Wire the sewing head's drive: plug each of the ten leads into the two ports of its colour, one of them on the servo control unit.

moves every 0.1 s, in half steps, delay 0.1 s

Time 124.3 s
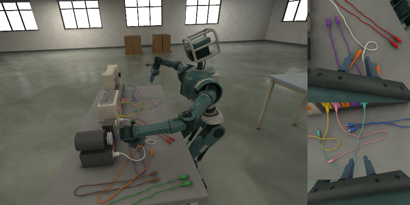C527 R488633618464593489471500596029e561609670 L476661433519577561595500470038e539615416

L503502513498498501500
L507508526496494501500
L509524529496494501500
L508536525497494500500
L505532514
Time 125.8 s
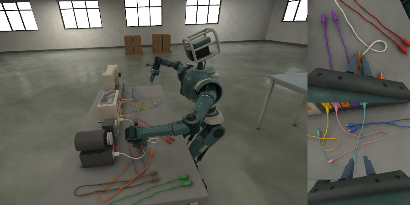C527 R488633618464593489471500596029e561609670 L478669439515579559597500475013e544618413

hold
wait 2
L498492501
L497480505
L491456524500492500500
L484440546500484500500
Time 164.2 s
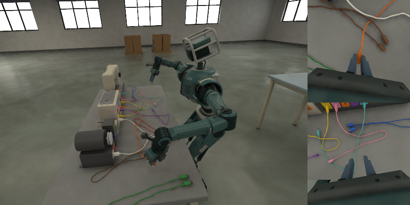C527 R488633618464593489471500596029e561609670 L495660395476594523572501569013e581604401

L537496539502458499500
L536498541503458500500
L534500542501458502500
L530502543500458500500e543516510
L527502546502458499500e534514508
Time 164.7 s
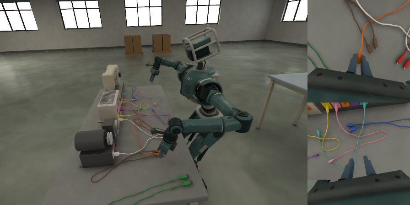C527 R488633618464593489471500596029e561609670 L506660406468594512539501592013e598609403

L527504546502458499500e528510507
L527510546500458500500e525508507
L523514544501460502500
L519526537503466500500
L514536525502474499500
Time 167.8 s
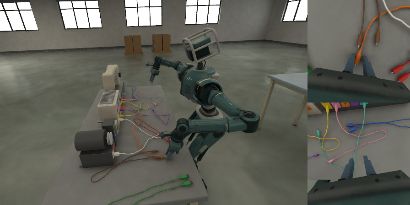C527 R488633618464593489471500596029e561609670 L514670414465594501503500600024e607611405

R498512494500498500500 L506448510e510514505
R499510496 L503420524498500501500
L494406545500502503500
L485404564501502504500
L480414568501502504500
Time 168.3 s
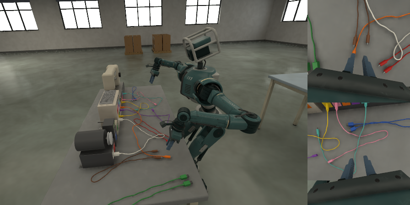C527 R488635617465593489470500595029e561609670 L515654419464593501504501600024e608612405

L482428564
L487446549
L491462535
L496478520
L497490508
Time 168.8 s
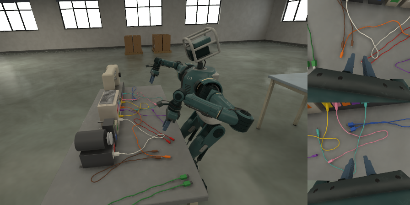C527 R488635617464593489470500595029e561609670 L511636434463593501505501600024e596607402

hold
L498500501
hold
L500500500
hold
B500503500
B500507500
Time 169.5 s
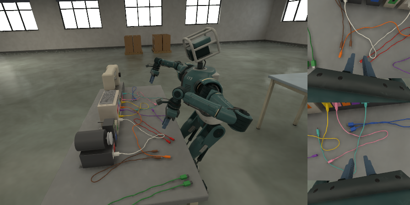C527 R488635617464593489470500595029e561609669 L511635435463593501505501600024e595607402

B500512500
B500517500
B500522500
B499526500
B499529500
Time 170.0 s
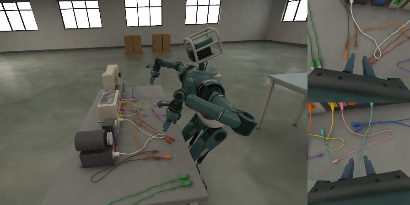C527 R489635607465593489470500595029e563609659 L512635425463593501505501600024e596607392

B500532500
B500534500
B500535500
B499536500
B499536500
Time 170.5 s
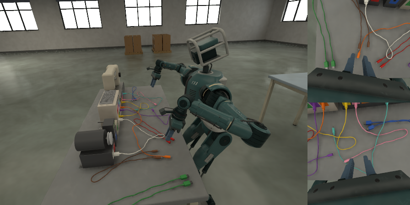C527 R491635590464593489470500595029e564609645 L514635408463593501505501600024e598607377

B500536500
B500534500
B500532500
B499529500
B499526500
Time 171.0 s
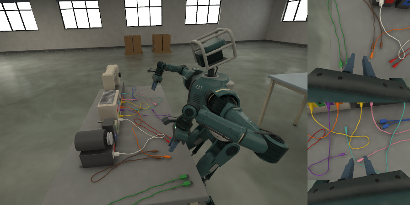C527 R494635571464593489470500595029e567609625 L517635389463593501505501600024e601607358

B500522500
B500518500
B500513500
B500508500
hold
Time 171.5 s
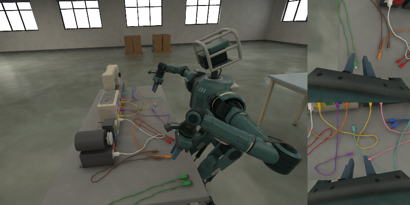C527 R495635561464593489470500595029e568609614 L518635379463593501505500600024e602607347

hold
hold
hold
hold
R492502497
R481506490500502500500
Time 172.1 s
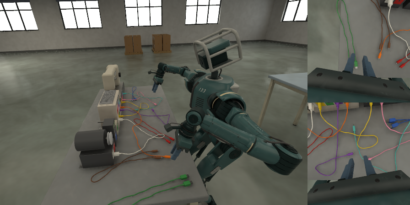C527 R495635561464593489470500595029e568609614 L518635379463593501505501600024e602607346

R459516478500516503500
R443524468500532506500
R443530462499550508500
R452534460499568514500
R467538457500576516500e408442459
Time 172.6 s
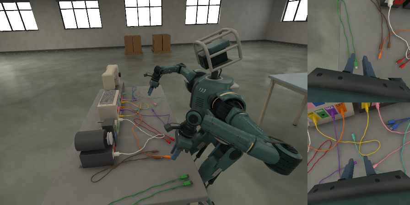C527 R484640554460591498493499600029e557599611 L518635379463593501505501600024e602607346

R483538456502576514500e399440443
R501538459505578514500e393448427
R517540461506578513500e392460411
R532540464508576512500e400480407
R544540469508574509500e412496407
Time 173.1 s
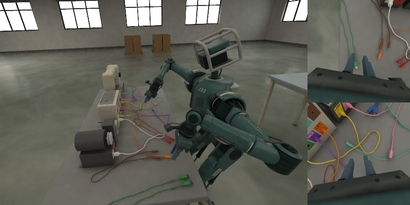C527 R481651543458585533561499580029e529584594 L518635379463593501505501600024e602607346

R551536473509566508500
R554534479508552506500
R546530486504534502500
R537526491501516502500
R522518494500506500500
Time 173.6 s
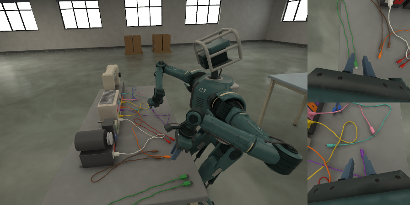C527 R494660537477579557593499538029e512587574 L518635379463593501505501600024e602606346

R509510498
hold
R500502500
hold
hold
R496502511
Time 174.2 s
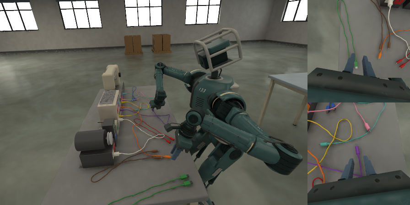C527 R497663536479579558594499535029e510589573 L518635379463593501505501600024e602607346

R490506522
R484514536
R482520543498498501500
R486530536
R490534522
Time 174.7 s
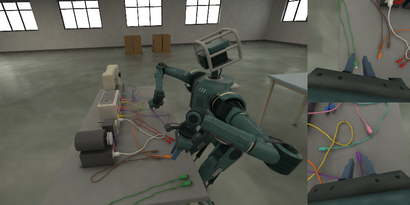C527 R494667544478579557593500536029e514591580 L518635379463593501505501600024e602607346

R495526510501500502500
R500512503501500502471
hold
R499502498
hold
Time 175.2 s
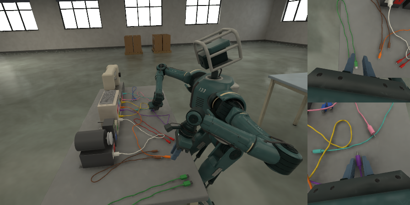C527 R493671546478579558593500536014e514593580 L518635379463593501505501600024e602606346

hold
hold
R500500500e500492497
R498492501
R495480504
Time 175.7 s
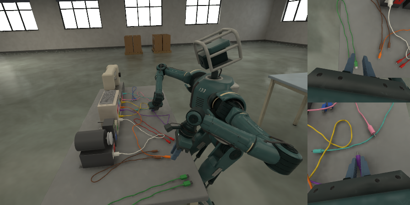C527 R493671546478579558593500536012e514592580 L518635379463593501505501600024e602607346

R486454518500494500500
R471432534500484500500
R451432554500472500500
R436446570500462500500
R431462576500454500500e588524579
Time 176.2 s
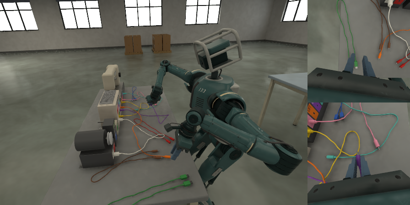C527 R484657555469579553587500550012e528587594 L518635379463593501505501600024e602607346

R429472576501448502500e590552575
R430482578503446503500
R431490576501444502500
R432496574501444502500
R432502571501444502500
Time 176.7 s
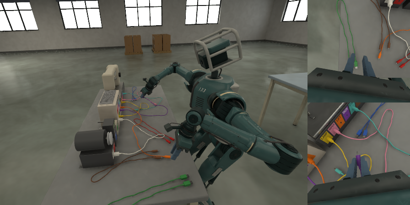C527 R467652574450579535557500582012e547597608 L518635379463593501505501600024e603606346

R432508571500444500500
R432512574500446500500
R430518572501450502500
R429526571501454502500
R430530559501462502500
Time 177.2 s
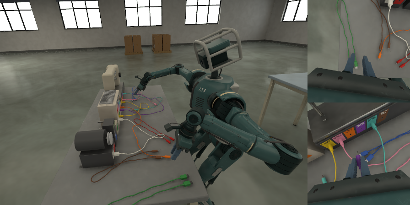C527 R447655596439579504506500600012e552601610 L518635379463593501505501600024e603606346

R431532545500472503500
R440528523500484500500
R454522508500494500500
R472514498500498500500
R486506496
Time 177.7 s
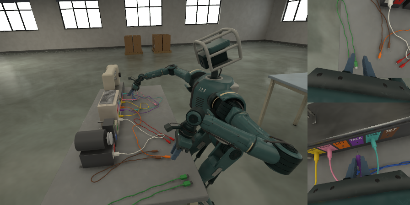C527 R432662605439579493488500599012e538601603 L518635379463593501505501600024e603606346

hold
hold
hold
R496500501
R489500502500498500500
R477500501
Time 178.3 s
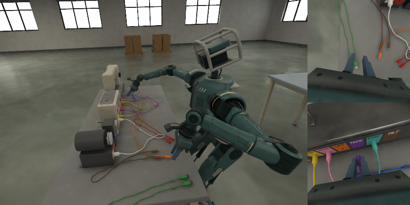C527 R430662605439579492488500599012e536601602 L518635379463593501505501600024e603606346

R470500500
R476500500
R486500499
R489500499
R486500496
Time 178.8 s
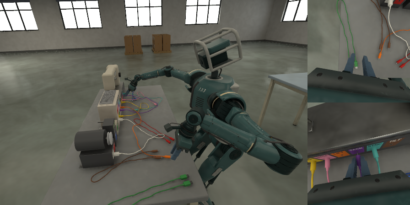C527 R424662605439579492487500599012e530602599 L518635379463593501505501600024e602606346

R483500496
R479500494
R478502496
R472502495
R468502494500500503500
